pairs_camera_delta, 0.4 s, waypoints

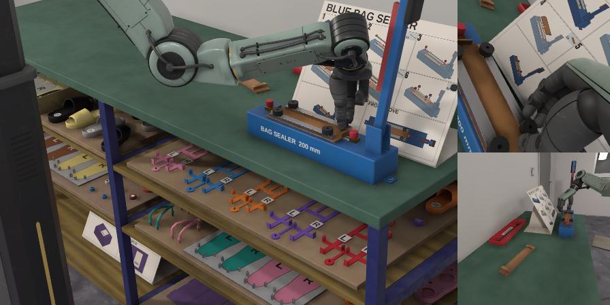R 249 -75 1654, 4 89 46, 24 -46 85, 21, tips 19 34 149, 31 76 150, 8 71 150, -14 48 80. Base. Camera 795, -5 -89 -46

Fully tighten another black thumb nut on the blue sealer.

position x=+0 y=+0 z=-1 rotation rx=+1.1 ry=+26.4 rz=+13.5 grip=-21 thumb thumb_x=+3 thumb_y=+27 thumb_z=-8 index index_x=-2 index_y=-13 index_z=-3 middle middle_x=-1 middle_y=-11 middle_z=-6 ring ring_x=+0 ring_y=+0 ring_z=-6 | base forward=+0 left=+0 turn_left=+0.0
